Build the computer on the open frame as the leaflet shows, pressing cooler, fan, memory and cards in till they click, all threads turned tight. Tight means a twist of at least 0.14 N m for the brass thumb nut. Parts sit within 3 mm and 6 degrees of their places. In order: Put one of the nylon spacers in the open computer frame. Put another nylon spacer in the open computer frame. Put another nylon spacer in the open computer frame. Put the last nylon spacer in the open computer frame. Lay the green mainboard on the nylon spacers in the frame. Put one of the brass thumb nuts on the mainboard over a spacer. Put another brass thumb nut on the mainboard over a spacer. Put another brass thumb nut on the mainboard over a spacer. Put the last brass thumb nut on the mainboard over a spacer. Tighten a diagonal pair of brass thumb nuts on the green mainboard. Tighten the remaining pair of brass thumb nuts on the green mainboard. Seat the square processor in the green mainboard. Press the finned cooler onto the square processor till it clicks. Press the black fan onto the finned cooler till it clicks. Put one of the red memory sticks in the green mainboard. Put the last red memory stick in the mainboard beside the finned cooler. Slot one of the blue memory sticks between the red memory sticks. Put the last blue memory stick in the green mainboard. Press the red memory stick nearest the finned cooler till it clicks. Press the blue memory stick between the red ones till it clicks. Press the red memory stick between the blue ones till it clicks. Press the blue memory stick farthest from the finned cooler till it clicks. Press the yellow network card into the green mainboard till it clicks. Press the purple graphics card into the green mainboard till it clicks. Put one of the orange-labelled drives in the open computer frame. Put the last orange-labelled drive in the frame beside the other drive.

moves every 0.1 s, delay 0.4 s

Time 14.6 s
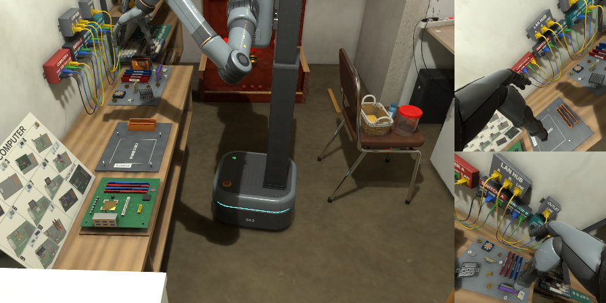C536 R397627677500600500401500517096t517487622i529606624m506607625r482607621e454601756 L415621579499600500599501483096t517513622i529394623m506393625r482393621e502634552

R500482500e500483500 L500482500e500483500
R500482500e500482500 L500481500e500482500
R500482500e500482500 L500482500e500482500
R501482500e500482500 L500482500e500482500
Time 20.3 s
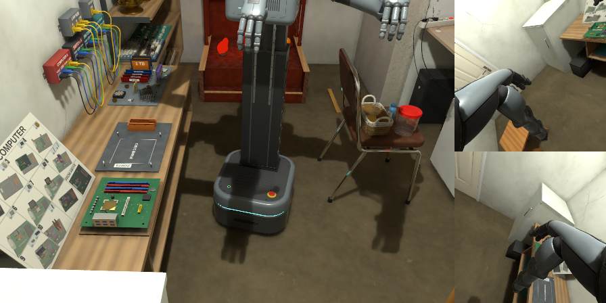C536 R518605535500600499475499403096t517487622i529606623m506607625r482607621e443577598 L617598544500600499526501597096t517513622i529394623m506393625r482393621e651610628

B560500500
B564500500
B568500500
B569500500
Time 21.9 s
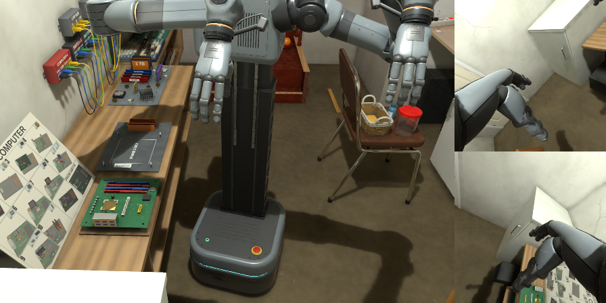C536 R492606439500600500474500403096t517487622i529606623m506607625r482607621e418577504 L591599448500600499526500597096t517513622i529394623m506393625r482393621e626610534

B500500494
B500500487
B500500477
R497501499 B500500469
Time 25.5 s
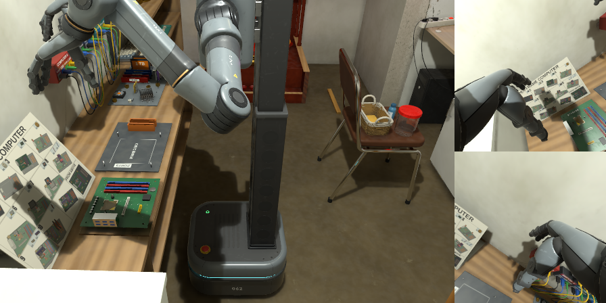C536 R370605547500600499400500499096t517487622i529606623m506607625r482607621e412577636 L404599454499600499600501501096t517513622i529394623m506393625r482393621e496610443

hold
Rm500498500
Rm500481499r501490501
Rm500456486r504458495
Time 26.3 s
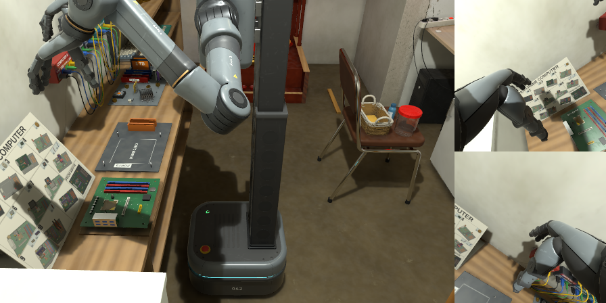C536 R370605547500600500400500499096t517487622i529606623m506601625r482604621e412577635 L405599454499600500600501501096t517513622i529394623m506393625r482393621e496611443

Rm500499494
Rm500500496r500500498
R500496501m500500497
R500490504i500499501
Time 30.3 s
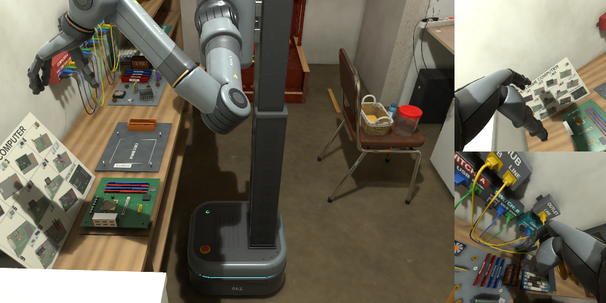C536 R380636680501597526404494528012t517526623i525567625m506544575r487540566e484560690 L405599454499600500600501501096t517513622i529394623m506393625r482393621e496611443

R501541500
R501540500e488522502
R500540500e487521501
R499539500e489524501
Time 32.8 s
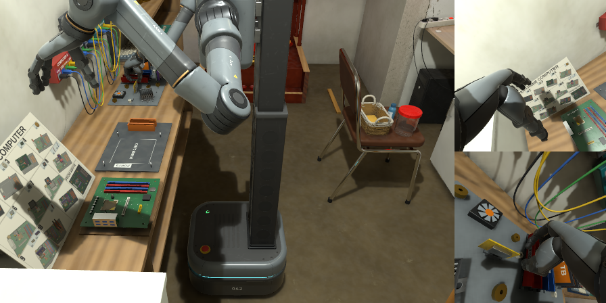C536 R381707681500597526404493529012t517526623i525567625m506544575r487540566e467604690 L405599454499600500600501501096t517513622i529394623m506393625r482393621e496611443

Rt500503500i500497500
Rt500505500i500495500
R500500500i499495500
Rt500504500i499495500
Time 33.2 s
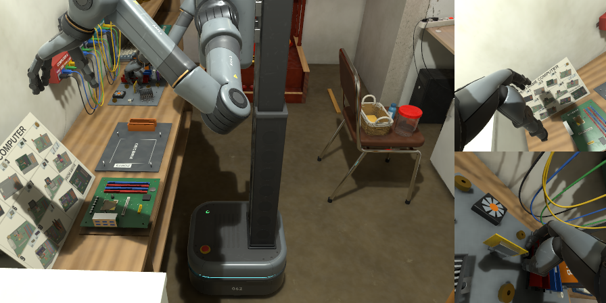C536 R381711681500597526404493529012t517526623i525567625m506544575r487540566e466607689 L405599454499600500600501501096t517513622i529394623m506393625r482393621e496611443

Rt500504500i499495500
Ri499494500
hold
Rt501503499i500496498m500500499
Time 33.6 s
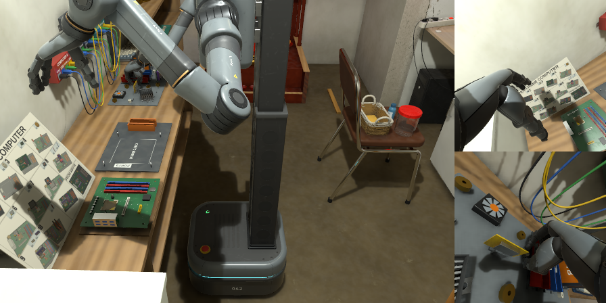C536 R381712680500597526404493529007t517530623i525562625m506544575r487540566e466607689 L405599454499600500600501501096t517513622i529394623m506393625r482393621e496611443

Rt501506498i499494497m500500497r500500497
Rt501507498
Rt501508498i499493498m500500497r500500497
Rt502506499i500495499m500500497r500500497
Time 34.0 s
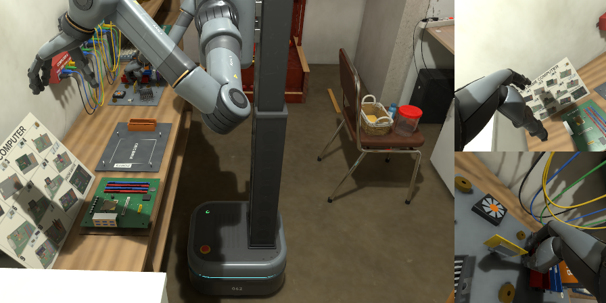C536 R381711680500597526404493529002t516532624i524558626m506544575r487540566e466607689 L405599454499600500600501501096t517513622i529394623m506393625r482393621e496611443

Rt502504499i500496499m500500497
Rm500500497r500501498
hold
hold
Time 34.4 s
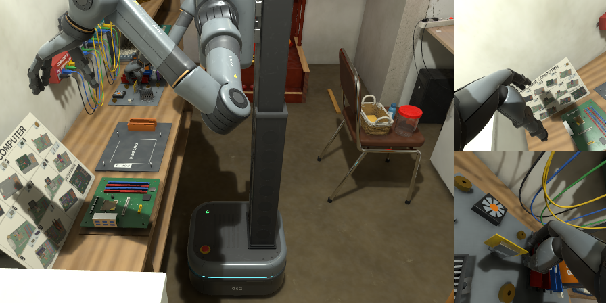C536 R381712681500597526404493529001t516533623i524557625m506544572r487540563e466607689 L405599454499600500600501501096t517513622i529394623m506393625r482393621e496611443

hold
hold
R500494500
R500488500
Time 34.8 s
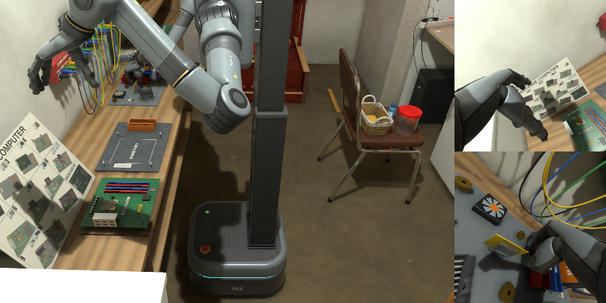C536 R381712680500597526404493529001t516533623i524557625m506544568r487541561e466607689 L405599454499600500600501501096t517513622i529394623m506393625r482393621e496611443

R500482500
R500479499501499500500
R500478496
R500479493500499500500
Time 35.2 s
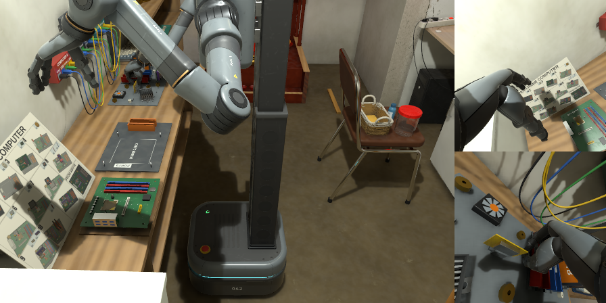C536 R381711680500597526404493529001t516533623i524557625m506544568r487541561e466606690 L405599454499600500600501501096t517513622i529394623m506393625r482393621e496611443

R500480490500498500500
R501482485500496500500
R501485472500493500500
R501488461500491500500
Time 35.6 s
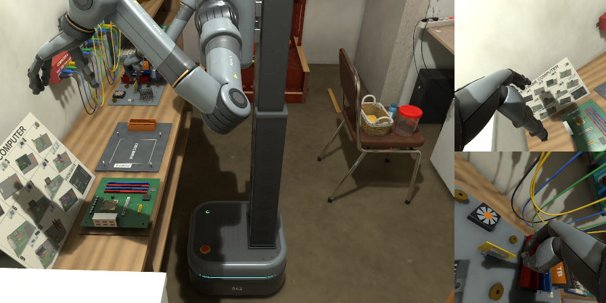C536 R381702680500596526404492528001t516533623i524557625m506544568r487541561e468601691 L405599454499600500600501501096t517513622i529394623m506393625r482393621e496611443

R501494452500489499500e491504497
R501498448500487499500
R501500447500487500500
R502501446499487500500
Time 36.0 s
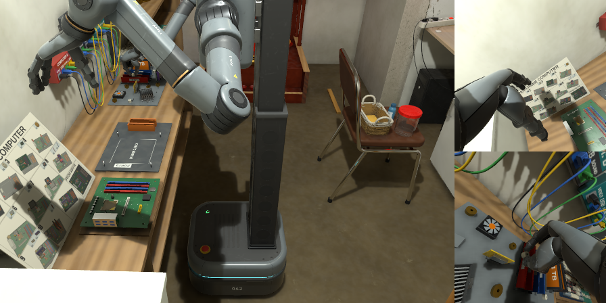C536 R381694672498596526403492522001t516533623i524557625m506544568r487541561e469596692 L405599454499600500600501501096t517513622i529394623m506393625r482393621e496611443

R502501447499487500500
R502500447500487500500e483515490
R502500446500487500500
R501500447500488500500
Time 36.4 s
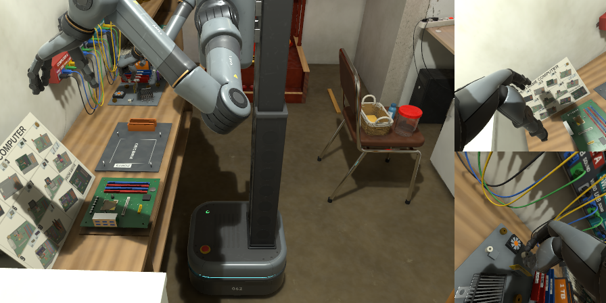C536 R382693650494596526400492504001t516533623i524557625m506544568r487541561e465600691 L405599454499600500600501501096t517513622i529394623m506393625r482393621e496611443

R502501446500488499500
R501500447500487500500e480517482
R502500447499487500500e479515481
R501500447499487500500e479515479
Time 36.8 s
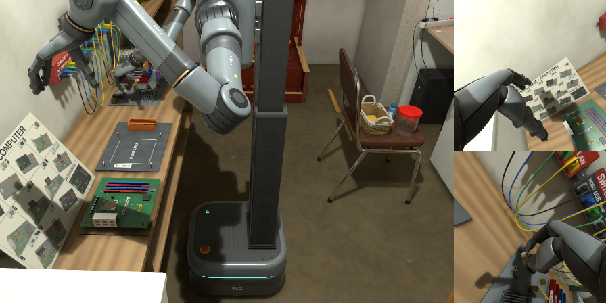C536 R382693627489596524401492485001t516533623i524557625m506544568r487541561e458607686 L405599454499600499600501501096t517513622i529394623m506393625r482393621e496611443

R501500446500487500500e479515476
R502500447500487500500e479513474
R502500447500487500500e479512472
R502500448500487500500e479511471
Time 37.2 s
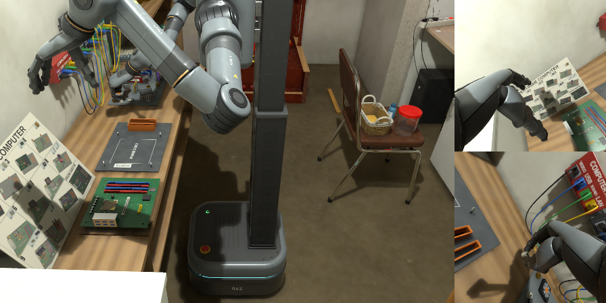C536 R383693604485596522406493467001t516533623i524557625m506544568r487541561e450615679 L405599454499600499600501501096t517513622i529394623m506393625r482393621e496611443

R501499447499487500500e480509469
R501499447499488499500e481508468
R502499446500487500500t503505499m500500501e481506465
R502500447500487500500e483504464
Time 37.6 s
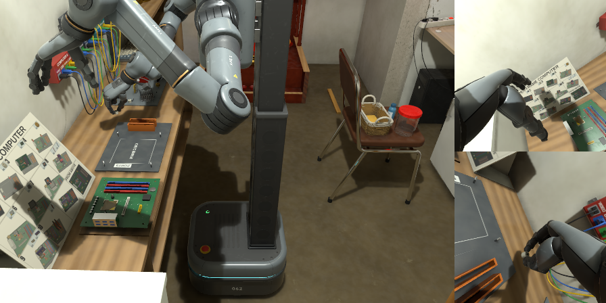C536 R383693581481596519414493449001t516533623i524557625m506544568r487541561e440621667 L405599454499600500600501501096t517513622i529394623m506393625r482393621e496611443

R501500447499487500500e485502463
R501500448499487500500t502506499i500494498m500500499e486501462
R502500448499487500500t501507499r500501499e488501460
R501502449500488500500t501507498i499493497m500500498e491500460
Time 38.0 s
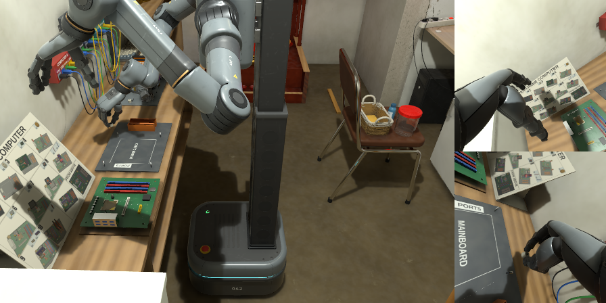C536 R384693558478596515426493434001t516533623i524557625m506544568r487541561e432625653 L405599454499600499600501501096t517513622i529394623m506393625r482393621e496611443

R501510459500490500500i499493498m500500498r500501498e496502464
R501518471499493500500t502507498e501506472
R501520486
R500516496499499500500
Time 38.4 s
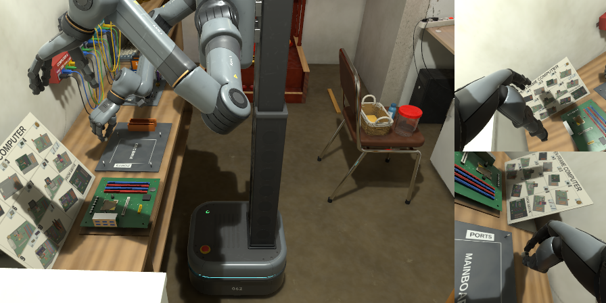C536 R385693535476597510440493420001t517533624i524558625m506544568r487541560e425626636 L405599454499600500600501501096t517513622i529394623m506393625r482393621e496611443

R500509501t502506499i499494498m500500499
Rt502504499i499496498m500500501r500500501
hold
Rm500500502r500499502
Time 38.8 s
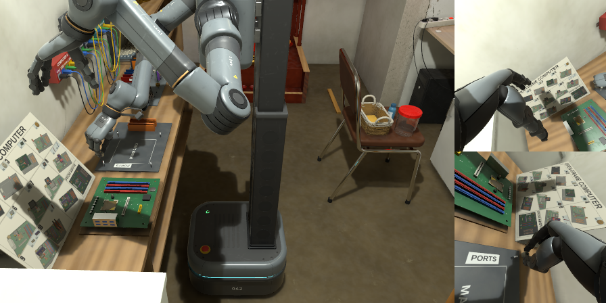C536 R385700521475597508448493415001t516534623i524557625m506544566r487542558e425628623 L405599454499600500600501501096t517513622i529394623m506393625r482393621e496611443

hold
hold
hold
hold
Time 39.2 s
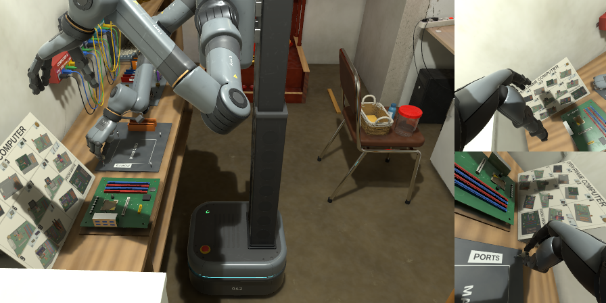C536 R385702521475597507449493414001t517533623i524558625m506544567r487542559e426629623 L405599454499600500600501501096t517513622i529394623m506393625r482393621e496611443

R500502500
R499505499
hold
hold
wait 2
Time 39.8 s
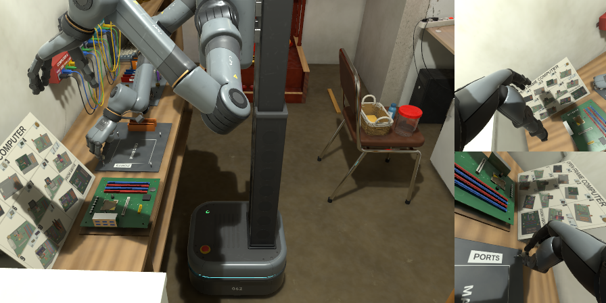C536 R385702521475597507449493414001t517533623i524558625m506544568r487541560e426629623 L405599454499600500600501501096t517513622i529394623m506393625r482393621e496611443

hold
R500502500
R500503500
R501504499
R500505499
R500509500
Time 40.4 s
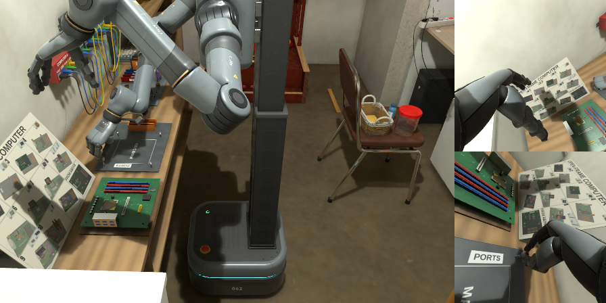C536 R384703521475597507449493414001t517533623i524558625m506544568r487541560e427629622 L405599454499600500600501501096t517513622i529394623m506393625r482393621e496611443

R500511501
R500511500
R500509500
R501505500
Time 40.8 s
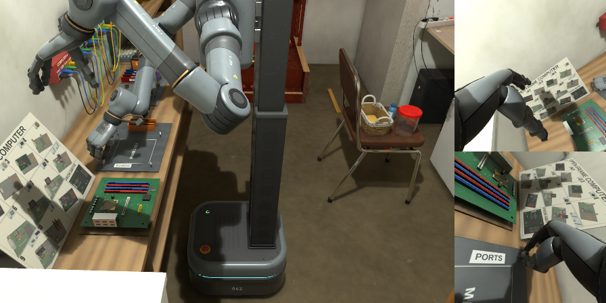C536 R384705521475597507449493414001t517533623i524558625m506544568r487541560e427630621 L405599454499600500600501501096t517513622i529394623m506393625r482393621e496611443

hold
R500500500
hold
Rt501503499i500497499m500500501
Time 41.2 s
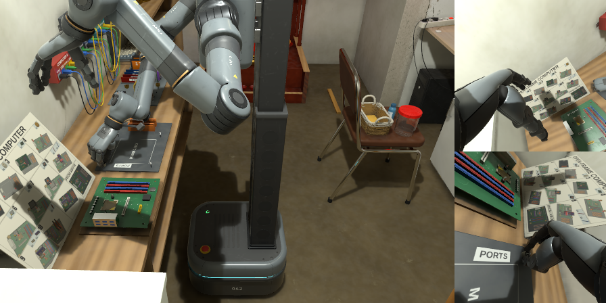C536 R385710521475597507449493414001t517533623i524558625m506544568r487541560e429632620 L405599454499600500600501501096t517513622i529394623m506393625r482393621e496611443

Rt500501500i500499500
Rt500499500i500501500m500500499
Rt500499500i500501500m500500499
Rt500498500i500502500
Rt500497500i500502500
Rt500496500i500505500m500500501r500500501
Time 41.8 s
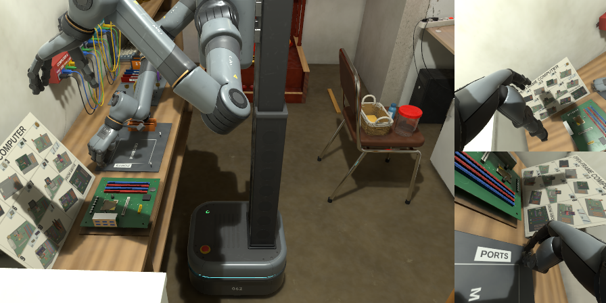C536 R385710521475597507449493414002t517533623i524558625m506544568r487541560e429633620 L405599454499600500600501501096t517513622i529394623m506393625r482393621e496611443

Rm500500504r500499503
Ri500504500m500500505r500499504
Rm500500505r500499504
R500499500r500500503
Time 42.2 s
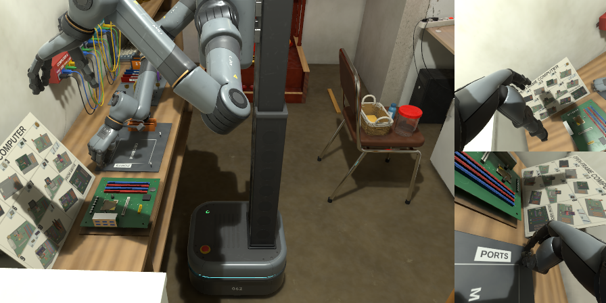C536 R385710521475597507449493414005t516530624i525560625m506544567r487541560e429633620 L405599454499600500600501501096t517513622i529394623m506393625r482393621e496611443

R500494500m500500502
R500486500
R500477500m500500501r500500501
R500471501e488484509
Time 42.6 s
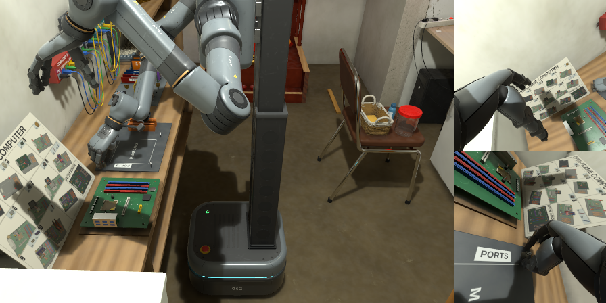C536 R385710521475597507449493414010t516528624i525565625m506544572r487540564e429633620 L405599454499600500600501501096t517513622i529394623m506393625r482393621e496611443

R500469505500502500500
R502471510500504500500t500499500i500501500
R504480522500509499500
R506489535499515498500
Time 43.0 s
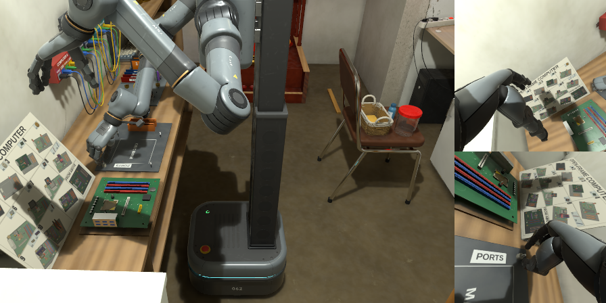C536 R385704521475597507449493414011t516527624i525565625m506544574r487540566e427631622 L405599454499600500600501501096t517513622i529394623m506393625r482393621e496611443

R507497542499518498500e510506532
R508499544499518499500e512506531
R508501545499519499500e514506530
R508501544499519498500
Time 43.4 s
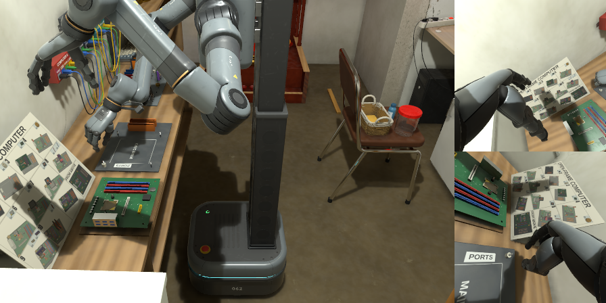C536 R385693526476597508443493418012t516527624i525566625m506544575r487540567e425626629 L405599454499600500600501501096t517513622i529394623m506393625r482393621e496611443

R507501544500519498500
R507501545500519499500
R508501545499519499500e518502527
R508500545499519499500
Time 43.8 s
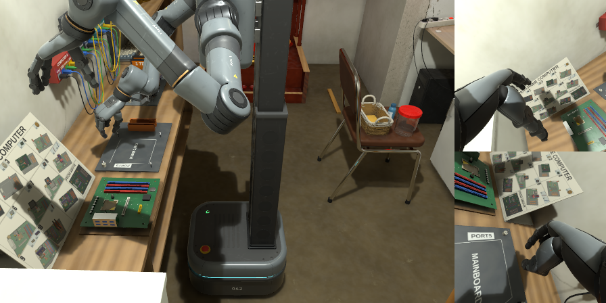C536 R389692544481597512423492437012t516526624i525566625m506544575r487540567e430629643 L405599454499600500600501501096t517513622i529394623m506393625r482393621e496611443

R507500545499519498500
R507500545499519498500
R507501545499519499500e519496523
R508501544499518500500e519494522
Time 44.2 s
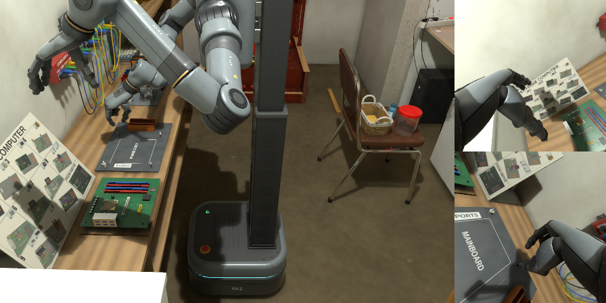C536 R392692564487598514408493461012t516526624i525566625m506544575r487540567e438631655 L405599454499600500600501501096t517513622i529394623m506393625r482393621e496611443

R508500545499519500500e521494522
R507500545499519500500e521493521
R507500545499519500500e521491520
R508500544499518500500e521490519
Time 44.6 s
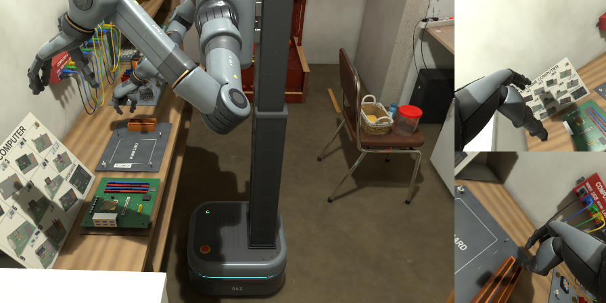C536 R395692583493599515401495488012t516526624i525566625m506544575r487540567e447630666 L405599454499600500600501501096t517513622i529394623m506393625r482393621e496611443

R508500545499519500500e521488519
R507500545499519500500e520486518
R507500545498519500500e520485517
R508501545498519500500e519483516
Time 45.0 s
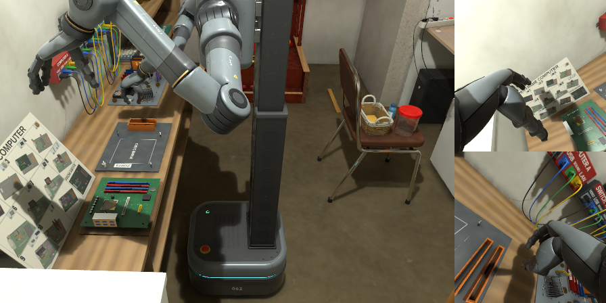C536 R399692603497599514401495516012t516526624i525566625m506544575r487540567e456627675 L405599454499600500600501501096t517513622i529394623m506393625r482393621e496611443

R508500545499519500500
R507499545499518500500
R508500545499518500500
R508500545499519501500
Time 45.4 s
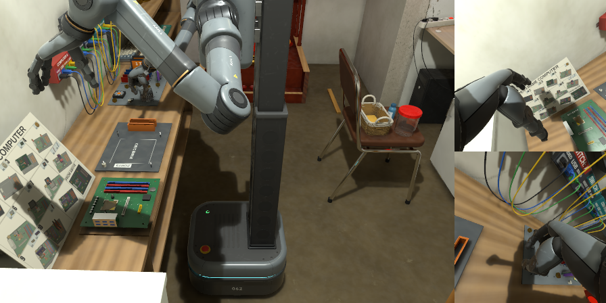C536 R402692622501599511410496543012t516526624i525566625m506544575r487540567e465621683 L405599454499600500600501501096t517513622i529394623m506393625r482393621e496611443

R508500544499519501500e512479509
R508500545499519501500e510477508
R508500545500518501500e511477508
R508500545500518502500e509478506
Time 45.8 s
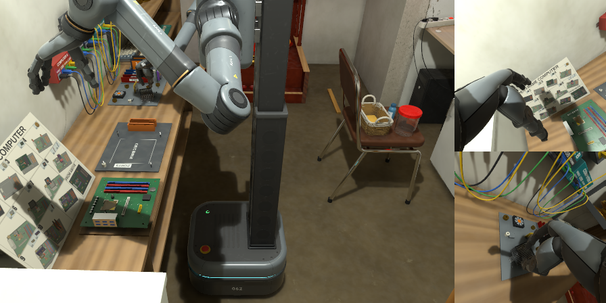C536 R405692641503600508425497566012t516526624i525566625m506544575r487540567e473612689 L405599454499600500600501501096t517513622i529394623m506393625r482393621e496611443

R508499545499519502500
R508499544499519501500
R508500545499519501500
R508500545500518502500
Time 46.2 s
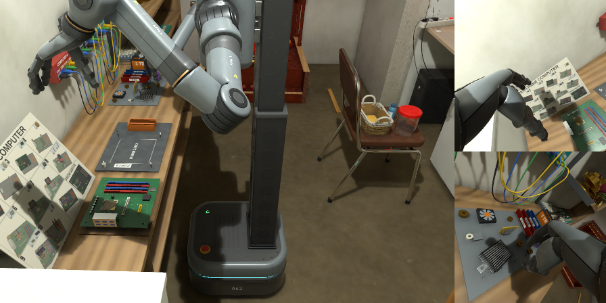C536 R409692661503600505447498585012t516526624i525566625m506544575r487540567e478602693 L405599454499600500600501501096t517513622i529394623m506393625r482393621e496611443

R508500545500518501500
R508502543499518501500
R507511536499515501500
R505518527500511501500
